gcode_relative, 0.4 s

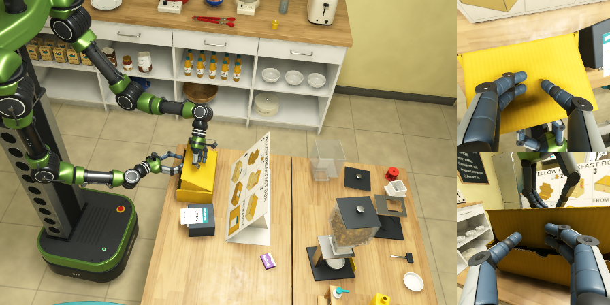R 555 46 917, 93 37 -4, 37 -93 0, 37, tips 0 -29 145, 12 26 146, -12 25 146. L 651 38 947, 11 -14 -98, -17 -98 12, 22, tips 0 20 145, 12 -19 146, -12 -19 147. Base. Camera 904 -1119 2395, -7 65 -76, 98 18 6

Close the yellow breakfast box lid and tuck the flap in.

T1 G91 G1 X-26.1 Y-3.4 Z3.3 A-0.3 B-0.4 C-0.1 S42.4
T1 M100 (index) 0.0 2.4 0.7
T1 M100 (middle) 0.0 2.9 -0.1
T2 G91 G1 X-4.5 Y0.0 Z-7.0 A0.0 B0.0 C0.0 S21.6
